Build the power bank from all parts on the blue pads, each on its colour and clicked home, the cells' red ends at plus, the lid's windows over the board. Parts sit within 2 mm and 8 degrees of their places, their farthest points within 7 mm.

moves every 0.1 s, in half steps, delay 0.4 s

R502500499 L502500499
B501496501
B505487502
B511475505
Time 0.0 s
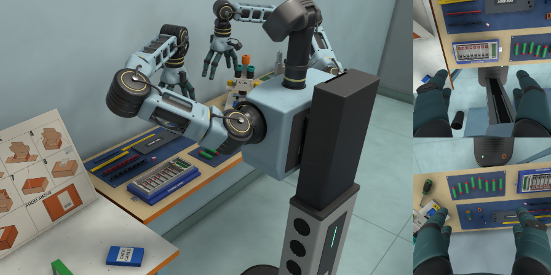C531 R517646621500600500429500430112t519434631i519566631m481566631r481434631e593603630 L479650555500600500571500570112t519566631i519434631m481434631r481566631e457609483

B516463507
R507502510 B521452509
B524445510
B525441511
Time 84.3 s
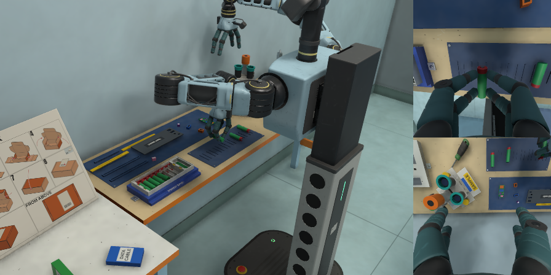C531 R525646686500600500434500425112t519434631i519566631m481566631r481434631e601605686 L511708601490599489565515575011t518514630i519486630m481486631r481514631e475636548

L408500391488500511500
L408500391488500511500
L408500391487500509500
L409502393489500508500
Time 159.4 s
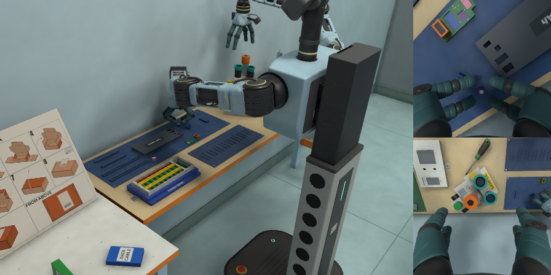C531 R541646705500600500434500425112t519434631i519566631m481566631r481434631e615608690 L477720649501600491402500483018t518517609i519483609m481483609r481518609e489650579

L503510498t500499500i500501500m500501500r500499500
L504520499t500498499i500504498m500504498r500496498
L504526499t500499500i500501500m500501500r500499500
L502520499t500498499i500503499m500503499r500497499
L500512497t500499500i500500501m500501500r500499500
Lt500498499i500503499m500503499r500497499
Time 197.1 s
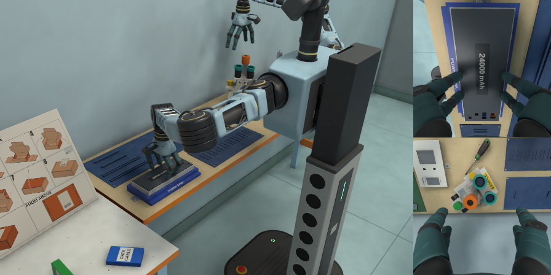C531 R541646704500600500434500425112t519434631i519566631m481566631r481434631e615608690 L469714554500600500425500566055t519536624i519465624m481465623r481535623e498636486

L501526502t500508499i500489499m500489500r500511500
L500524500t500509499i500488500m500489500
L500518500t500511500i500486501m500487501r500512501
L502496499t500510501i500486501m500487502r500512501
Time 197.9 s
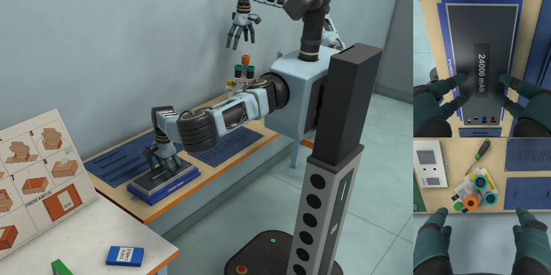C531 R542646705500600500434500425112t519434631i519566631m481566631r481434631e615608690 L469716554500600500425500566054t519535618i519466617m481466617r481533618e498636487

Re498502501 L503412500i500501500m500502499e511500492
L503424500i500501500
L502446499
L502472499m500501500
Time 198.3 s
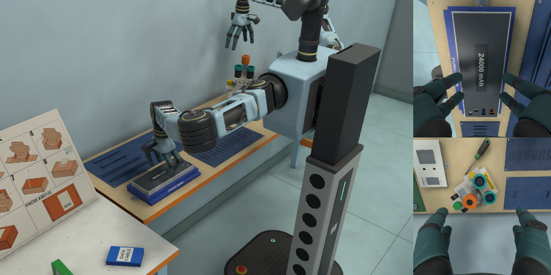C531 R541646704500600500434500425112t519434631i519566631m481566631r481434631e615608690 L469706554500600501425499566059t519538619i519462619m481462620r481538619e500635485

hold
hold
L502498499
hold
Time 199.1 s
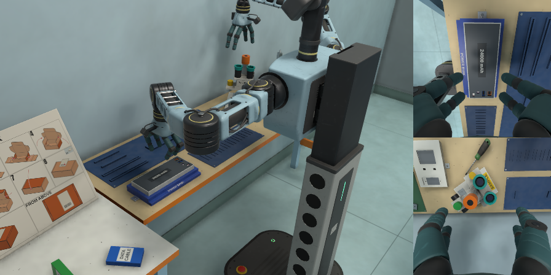C531 R541646704500600500434500425112t519434631i519566631m481566631r481434631e615608691 L469696554500600500425500566058t519537619i519463619m481463619r481537619e501635484

hold
hold
hold
hold
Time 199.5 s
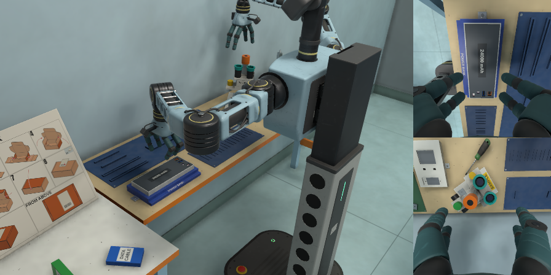C531 R541646704500600500434500425112t519434631i519566631m481566631r481434631e615608691 L469695554500600500425500566058t519537619i519463619m481463619r481537619e501635484

hold
hold
hold
hold
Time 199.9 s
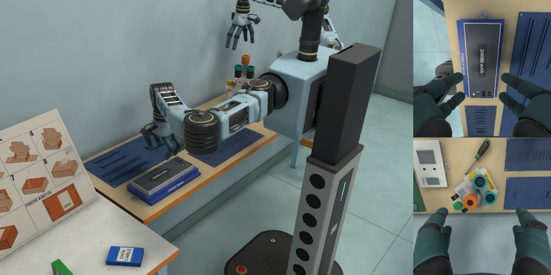C531 R541646704500600500434500425112t519434631i519566631m481566631r481434631e615608691 L469695554500600500425500566058t519537619i519463619m481463619r481537619e501635484

done
